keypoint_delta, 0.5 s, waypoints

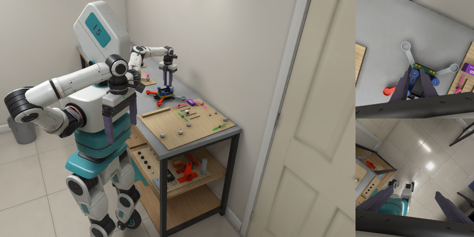R -187 617 864, 0 100 0, -46 0 -89, 128. L -45 934 1913, 0 100 0, 87 0 -50, 32. Base. Camera 1020, 2 54 84, 100 -3 0

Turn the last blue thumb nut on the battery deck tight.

R501500500 L500500500498500555501500446 B500500500
